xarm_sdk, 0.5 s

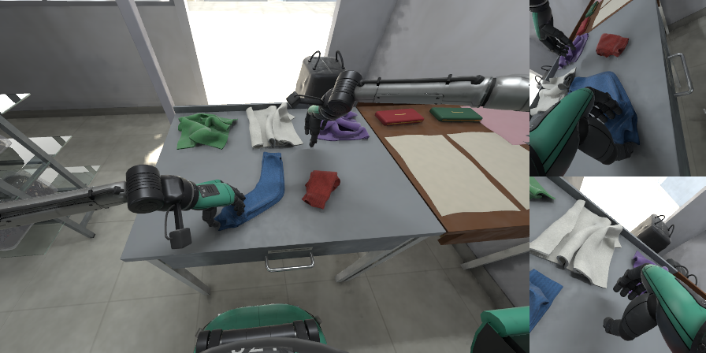R 611 -199 883, -1 0 -100, 100 -8 -1, 45, tips 15 17 124, 21 76 125, 4 76 125, -13 77 121, -28 79 109. L 383 65 820, 2 -3 -100, -47 88 -4, 50, tips 15 -14 124, 21 -79 126, 4 -79 126, -13 -79 122, -27 -82 109. Base. Head -5 42. Camera 148 -7 1266, 63 -6 -77, -9 -100 1
right.set_servo_cartesian([610.9, -199.4, 883.1, -179.3, 0.1, 85.5])
right.set_gripper_position(396)
right.move_thumb(15.0, 16.7, 124.2)
right.move_index(20.8, 76.5, 125.1)
right.move_middle(3.9, 76.3, 124.9)
right.move_ring(-12.9, 77.2, 121.4)
right.move_little(-27.6, 79.1, 109.4)
left.set_servo_cartesian([382.6, 65.4, 820.2, -177.9, 0.0, -152.0])
left.set_gripper_position(440)
left.move_thumb(15.3, -14.2, 124.4)
left.move_index(21.4, -78.9, 125.5)
left.move_middle(4.0, -79.0, 125.5)
left.move_ring(-12.6, -79.4, 121.9)
left.move_little(-27.3, -81.6, 109.2)
base.move(0.0, 0.0, 0.0)
head.move(-5.0, 42.1)

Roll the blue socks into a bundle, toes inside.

right.set_servo_cartesian([610.7, -199.3, 882.9, -179.3, 0.2, 85.4])
right.move_thumb(14.9, 16.8, 124.2)
right.move_index(20.8, 76.6, 125.2)
right.move_middle(3.9, 76.4, 124.9)
right.move_ring(-13.0, 77.2, 121.4)
right.move_little(-28.0, 78.8, 108.9)
left.set_servo_cartesian([382.4, 65.5, 814.9, -177.9, 0.0, -152.0])
left.set_gripper_position(442)
left.move_thumb(15.4, -14.5, 124.4)
left.move_index(21.3, -78.6, 125.5)
left.move_middle(4.0, -78.6, 125.5)
left.move_ring(-12.6, -79.1, 121.9)
left.move_little(-27.3, -81.3, 109.2)
head.move(-5.0, 42.2)
